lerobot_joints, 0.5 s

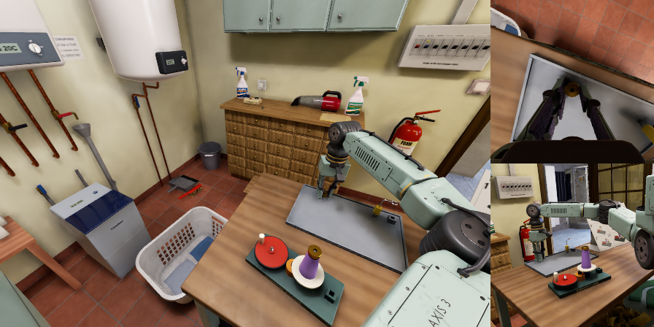R joints 36 100 -89 76 99 -93 19, 830 31 870, 1 0 -100, 37 -93 0, 25. Torso joints 607. Base. Camera 233 43 1355, 72 40 -57, 49 -87 0
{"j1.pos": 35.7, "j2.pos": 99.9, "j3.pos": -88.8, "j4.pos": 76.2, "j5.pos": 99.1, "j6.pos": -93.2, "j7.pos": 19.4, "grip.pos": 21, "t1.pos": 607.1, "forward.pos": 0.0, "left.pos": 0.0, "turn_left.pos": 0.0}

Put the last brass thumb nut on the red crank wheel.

{"j1.pos": 41.6, "j2.pos": 102.2, "j3.pos": -83.4, "j4.pos": 91.0, "j5.pos": 102.4, "j6.pos": -96.1, "j7.pos": 4.2, "grip.pos": 16, "t1.pos": 606.5, "forward.pos": 0.0, "left.pos": 0.0, "turn_left.pos": 0.0}
